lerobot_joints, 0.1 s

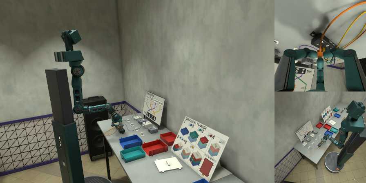R joints 38 -12 106 -13 -62 -106, 359 -169 82, 47 17 -87, 11 96 25, 13, tips 0 -18 137, 15 9 137, -9 5 133. Torso joints 821. Base. Camera -775 -1511 825, 71 67 -23, 68 -73 -6
{"j1.pos": 38.3, "j2.pos": -12.1, "j3.pos": 106.5, "j4.pos": -13.3, "j5.pos": -62.3, "j6.pos": -106.3, "grip.pos": 9, "thumb_x.pos": 0.0, "thumb_y.pos": -17.5, "thumb_z.pos": 136.9, "index_x.pos": 14.9, "index_y.pos": 8.6, "index_z.pos": 136.7, "middle_x.pos": -8.6, "middle_y.pos": 5.0, "middle_z.pos": 133.1, "t1.pos": 821.0, "forward.pos": 0.0, "left.pos": 0.0, "turn_left.pos": 0.0}

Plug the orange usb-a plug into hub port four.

{"j1.pos": 37.3, "j2.pos": -11.9, "j3.pos": 104.8, "j4.pos": -15.1, "j5.pos": -61.5, "j6.pos": -105.6, "grip.pos": 0, "thumb_x.pos": 0.0, "thumb_y.pos": -12.6, "thumb_z.pos": 133.9, "index_x.pos": 7.9, "index_y.pos": 4.6, "index_z.pos": 131.8, "middle_x.pos": -8.6, "middle_y.pos": 4.6, "middle_z.pos": 132.9, "t1.pos": 821.0, "forward.pos": -0.1, "left.pos": 0.0, "turn_left.pos": 0.0}
